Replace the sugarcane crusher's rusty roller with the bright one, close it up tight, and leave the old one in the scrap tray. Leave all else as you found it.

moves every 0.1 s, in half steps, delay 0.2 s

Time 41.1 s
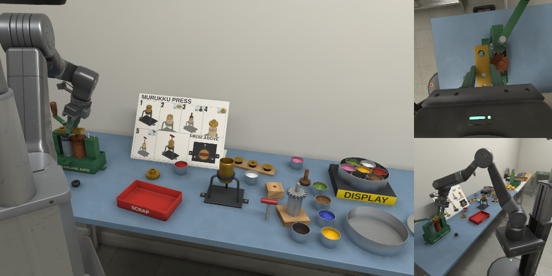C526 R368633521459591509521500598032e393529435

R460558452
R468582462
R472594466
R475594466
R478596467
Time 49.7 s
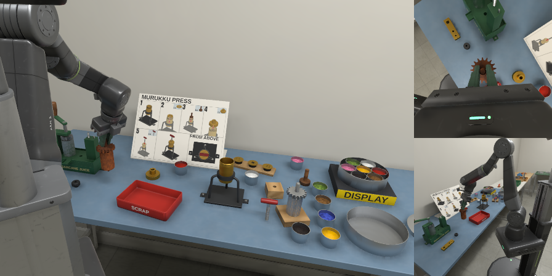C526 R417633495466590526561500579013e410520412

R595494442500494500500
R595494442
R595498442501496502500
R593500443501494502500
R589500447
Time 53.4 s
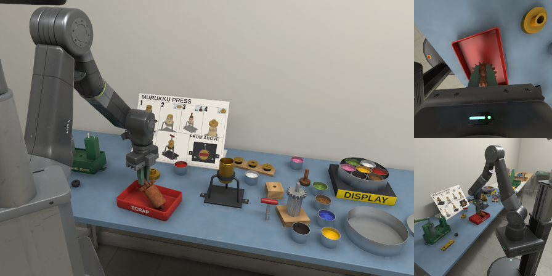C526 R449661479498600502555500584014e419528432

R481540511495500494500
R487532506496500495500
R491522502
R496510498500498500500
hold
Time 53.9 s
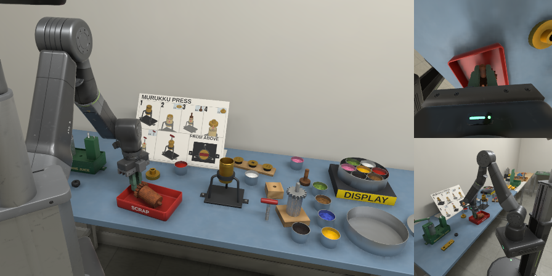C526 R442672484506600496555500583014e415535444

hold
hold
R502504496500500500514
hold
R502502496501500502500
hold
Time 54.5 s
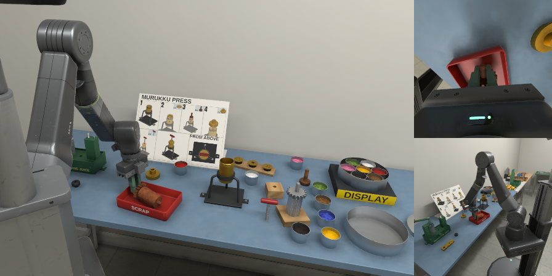C526 R441674484507600496555500584014e415535446

hold
hold
hold
R500498497
hold
hold
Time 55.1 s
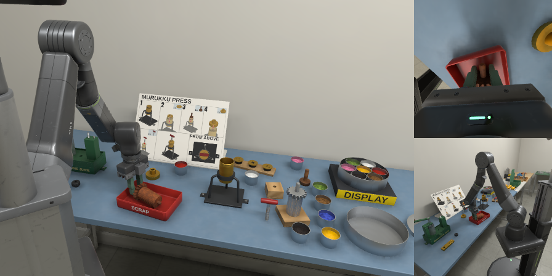C526 R441674484506600496555500584027e415535445

hold
R499484498
R499466498
R500438497
R509420495502504499500
R532418492504512499500
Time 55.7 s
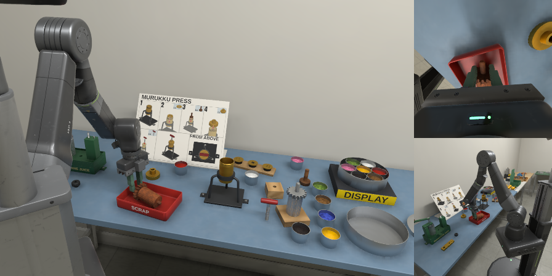C526 R442667484506600496555500584027e414532440

R556428490506518498500
R577442486509526498500
R590452483512530498500
R595456483512532498500
R598456483510532497500
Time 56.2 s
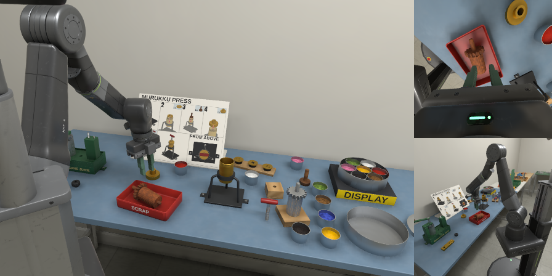C526 R458649481507600502570494571027e419525425

R598460483512532495500
R598466483513532497504
R600470482512532498500
R601474481512532498500
R602480482513532500500
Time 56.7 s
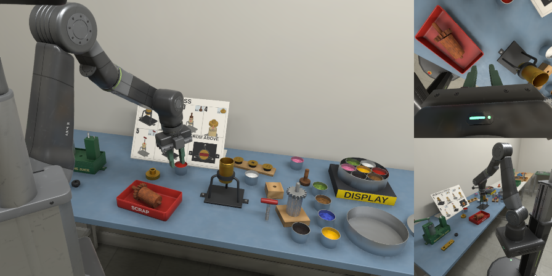C526 R485639477510599511588486546031e428524419

R602486482513532500500
R604492481513532500500
R604496481513530500500
R605496483514530501500
R605496483514530501503
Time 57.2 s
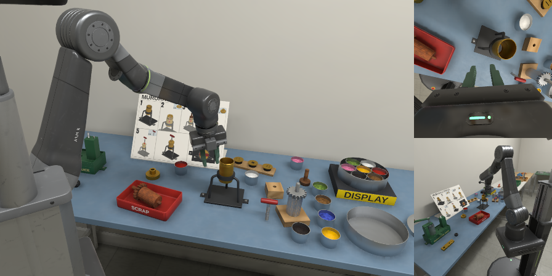C526 R514636473513597519597483516031e441528419

R604498481514532501500
R602498482514532504500
R602498482514530504500
R602498482515530503500
R602496482515530503500
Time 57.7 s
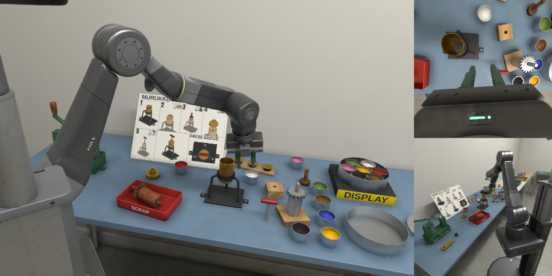C526 R543635469516595527598487485034e458536420

R600496482514528504500
R589498486512524505500
R575498487511522504500
R561498489510518502500
R549496490508514501500
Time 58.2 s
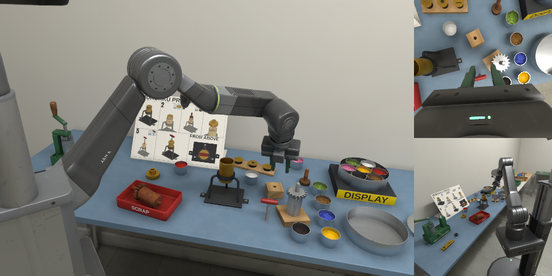C526 R569635465519592534592495460034e474548419

R537498495506512501500
R529498497504510502500
R519498497503506500500
R512498498502504499500
R504498499
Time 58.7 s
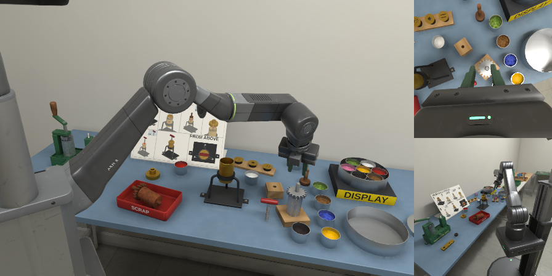C526 R580635463521590537587499451034e480554419

hold
R498498501
R498498501
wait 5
R496498501501500502500
hold
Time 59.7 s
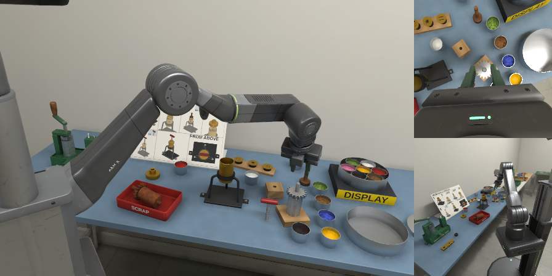C526 R581635463522590537587499450034e481555419

hold
R497512500
R499530498
R499554498
R499568498
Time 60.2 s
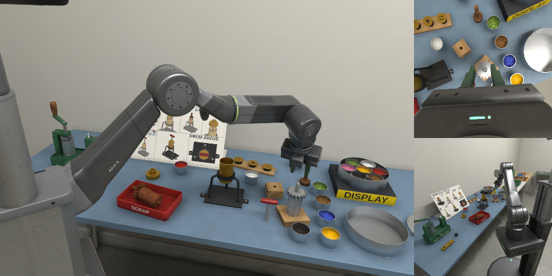C526 R581637463521590537587500450034e481555419

R497560500
R497538500
R496518498
hold
hold
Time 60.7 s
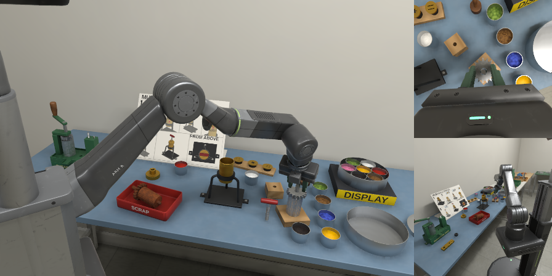C526 R581651463521590537587500450034e485560420

R498498501500502500465
hold
hold
hold
hold
hold
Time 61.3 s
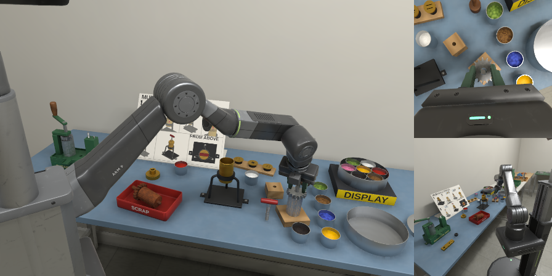C526 R581651462522590537586500449014e485561420

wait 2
R496486501
R496474501
R496452501
R494432499500498497500
R478410502500494497500
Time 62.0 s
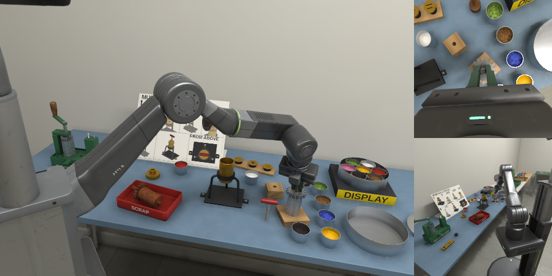C526 R581650463521591537586501449013e484559420

R462402508500490497500
R447398515499488498500
R440400519497486500500
R439398520497484500500
R436400517499484498500
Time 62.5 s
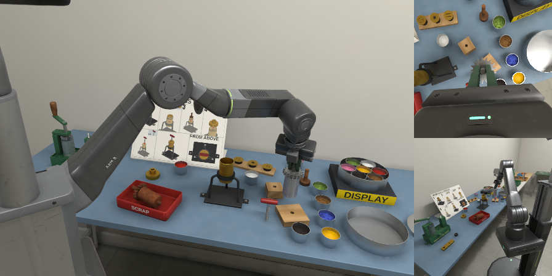C526 R573628465518591537590500456013e473547418

R430404519499484498500
R426408520497482500500
R420416525497482500500
R414426525499482498500
R404438528499482498500
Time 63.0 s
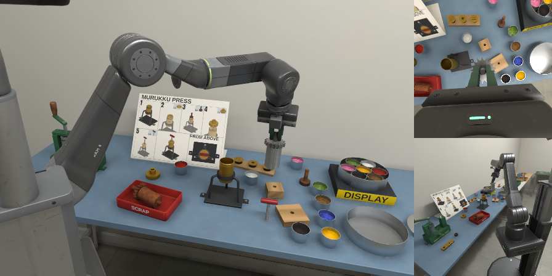C526 R557606469513592537595499469013e462537416

R399448529500482500500
R395462530500482500500
R394472529500482500500
R391482531500484500500
R391488531500484500500
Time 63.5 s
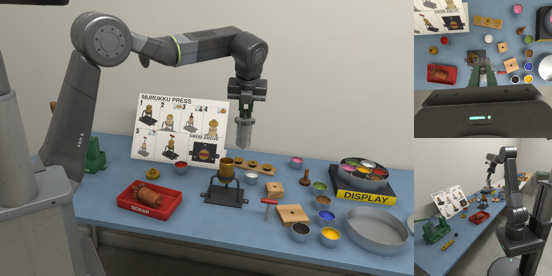C526 R528592477506593537599498487013e440525412

R391492531501484502500
R392492530501484502500
R392492530498484501500
R392490530500484500500
R392492530501484502500
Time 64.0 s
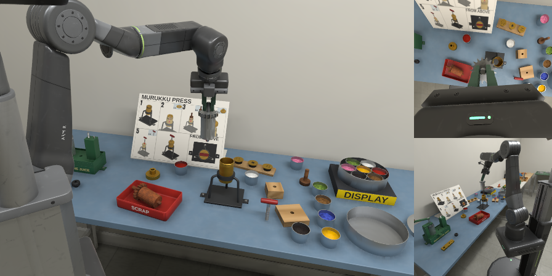C526 R499591486500593538600499502013e425520407

R391492528501484502500
R392492530500484500500
R392490530500484500500
R392490527500484500500
R392492527501484502500
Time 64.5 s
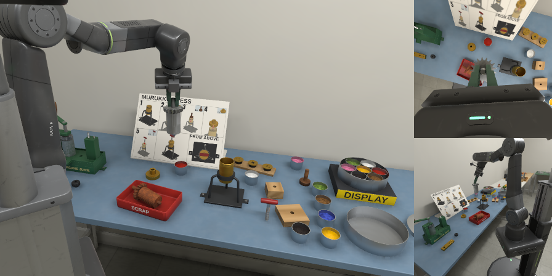C526 R469591494494593537598499517013e414517401

R394492529501484502500
R394492529500482500500
R392490530500482500500
R392492530500484503500
R394496529501484502500
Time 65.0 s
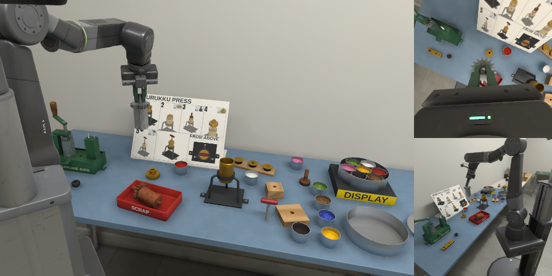C526 R440591502488593535595500533013e409517399

R394500529501484502500
R395508527501484502500
R398518528501482502500
R402530527501482502500
R405540524501482502500
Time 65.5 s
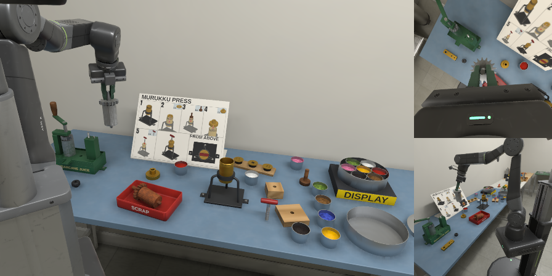C526 R411594511482592533588501547013e405517403

R411552522503482500500
R419560521503484500500
R427568519501484502500
R433572517503484503500
R442568515504486502500
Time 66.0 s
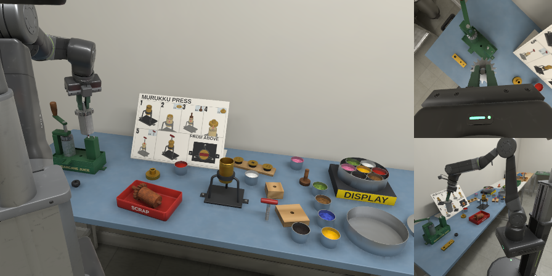C526 R386610517476592532580500561013e399520414

R451558512503488500500
R461546509501490502500
R470536507501492502500
R478526505501494502500
R484518503500496500500
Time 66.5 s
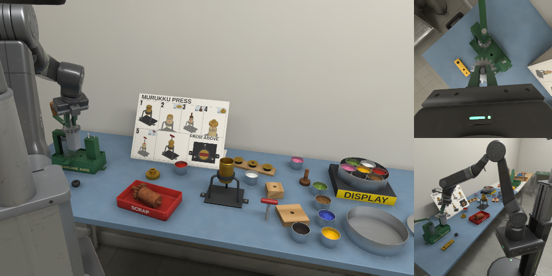C526 R372628521470591530572500570013e394525425

R490508501502496499500
R492502499
R495498497
R497496497501500502500
hold
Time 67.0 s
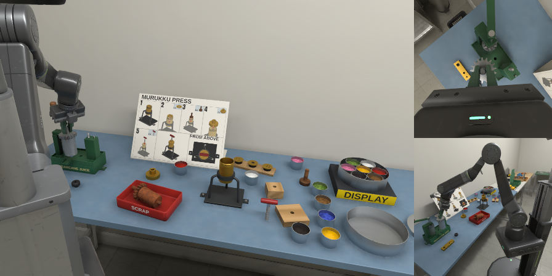C526 R368633523470591530569499572013e392526429

hold
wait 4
R502490496
R503490495
hold
hold
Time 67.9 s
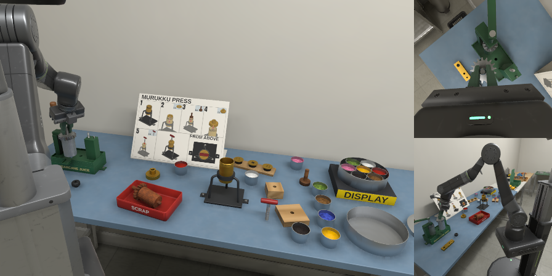C526 R368634523469590530569500572013e392526429

hold
R504492507
R506492523
R511494545
R515496555
R514500551
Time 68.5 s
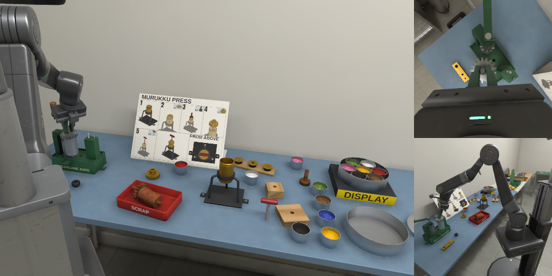C526 R369634528469590530569500572013e392529433

R509504539
R504508523501502502500
R501512510
R500512500
R502510496
